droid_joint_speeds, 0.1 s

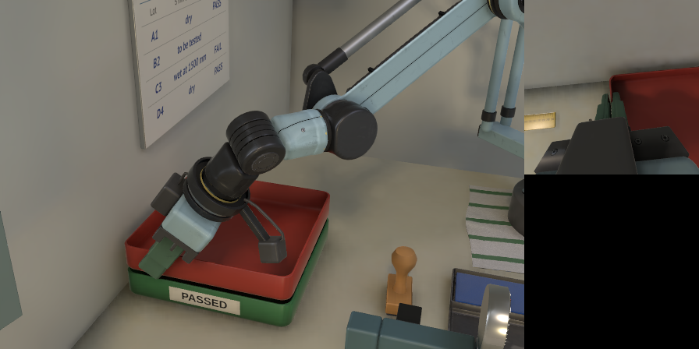R joints 0 53 120 -28 67 46, 597 -99 960, 38 -44 -81, -67 -74 9, 7. Camera 760 482 1374, -41 -79 -45, -89 46 1

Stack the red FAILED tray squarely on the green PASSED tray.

[0.00, 0.02, 0.01, 0.00, 0.00, 0.00, 1.00]
